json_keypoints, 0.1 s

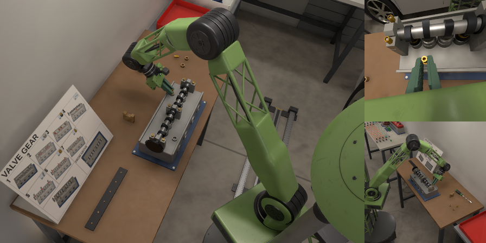R 704 110 100, -50 -51 -70, -71 70 1, 11. Base. Camera -64 686 1205, 45 -39 -81, -53 -84 11
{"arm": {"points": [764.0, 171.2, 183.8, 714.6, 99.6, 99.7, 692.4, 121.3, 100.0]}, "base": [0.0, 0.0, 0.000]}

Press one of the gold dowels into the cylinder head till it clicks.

{"arm": {"points": [762.8, 169.1, 179.6, 709.7, 102.3, 94.5, 695.5, 116.3, 94.8]}}
